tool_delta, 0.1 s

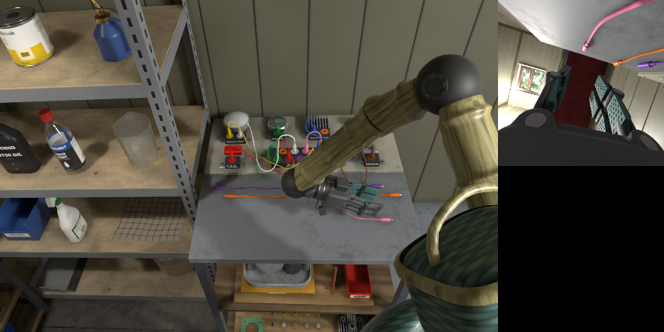R 275 940 703, 94 33 -9, 9 1 100, 45. Base. Camera 1845, -6 73 68, 100 9 0

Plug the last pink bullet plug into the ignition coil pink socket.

R519492518500499500500 B500500500
